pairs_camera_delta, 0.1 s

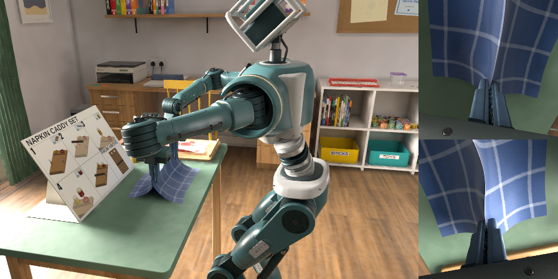R -143 65 1389, 1 94 35, -97 -7 22, 2. L -190 138 1192, 1 94 35, 97 7 -21, 2. Base. Camera 611, -1 -94 -35

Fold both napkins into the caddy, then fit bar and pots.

R: position x=+0 y=-34 z=-13 rotation rx=+0.0 ry=+0.1 rz=-0.1 grip=-2 | L: position x=+0 y=-33 z=-12 rotation rx=-0.1 ry=+0.0 rz=-0.1 grip=+2 | base forward=+0 left=+0 turn_left=+0.0
